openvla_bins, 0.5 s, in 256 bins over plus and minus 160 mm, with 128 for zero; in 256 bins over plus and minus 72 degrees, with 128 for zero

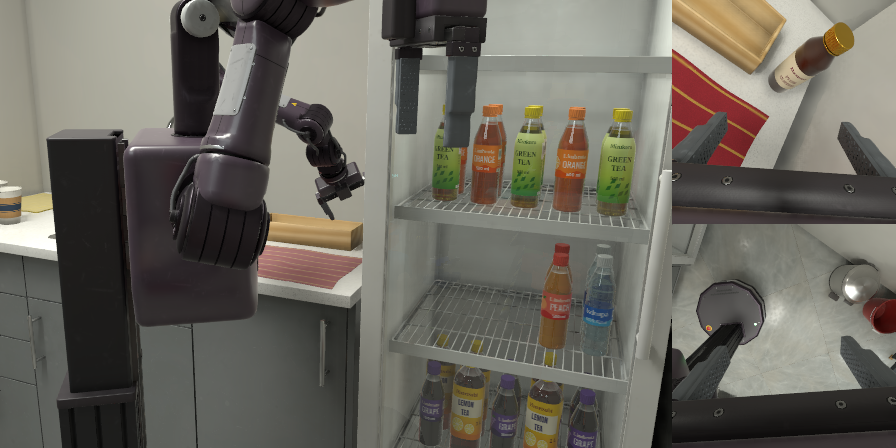R 86 -90 565, -2 97 24, 24 23 -94, 110. L 42 -48 1575, 34 58 74, 91 -41 -10, 110. Base. Camera 1398, 2 -97 -24

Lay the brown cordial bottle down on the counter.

128 128 128 128 128 128 255 146 146 177 173 159 161 255 128 128 128
